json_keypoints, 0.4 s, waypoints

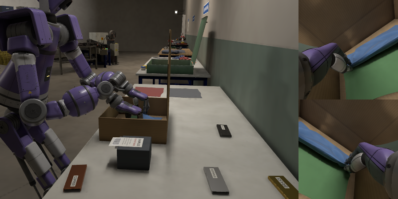R 495 -130 837, 18 0 -98, 98 -1 18, 0, tips 15 37 125, 22 50 126, 3 48 126, -12 47 122. L 498 102 837, 18 0 -98, -98 1 -18, 0, tips 15 -36 125, 20 -51 126, 4 -49 126, -13 -47 122. Base. Camera 640 -1192 1251, -8 96 -25, 100 9 1
{"right": {"points": [473.3, -129.2, 954.6, 485.0, -129.4, 834.8, 504.6, -129.7, 838.4], "thumb": [15.3, 36.7, 125.2], "index": [22.0, 49.8, 125.5], "middle": [3.3, 48.1, 125.9], "ring": [-12.3, 46.7, 121.8]}, "left": {"points": [476.5, 102.4, 955.2, 488.0, 102.1, 835.3, 507.7, 101.9, 838.9], "thumb": [14.8, -36.4, 125.4], "index": [20.3, -51.0, 125.8], "middle": [4.0, -49.2, 126.1], "ring": [-12.5, -46.8, 121.7]}, "base": [0.0, 0.0, 0.000]}

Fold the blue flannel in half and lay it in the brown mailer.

{"right": {"points": [472.0, -129.0, 952.9, 482.4, -129.3, 832.9, 502.7, -129.6, 836.4], "thumb": [16.5, 55.4, 118.5], "index": [20.1, 40.5, 121.8], "middle": [4.5, 42.8, 122.8], "ring": [-12.2, 47.3, 121.7]}, "left": {"points": [474.3, 102.1, 953.1, 485.5, 101.7, 833.2, 505.3, 101.5, 836.8], "thumb": [16.2, -55.1, 118.8], "index": [19.6, -38.8, 120.8], "middle": [4.4, -44.5, 123.9], "ring": [-12.6, -46.7, 121.7]}, "base": [0.1, 0.2, 0.000]}
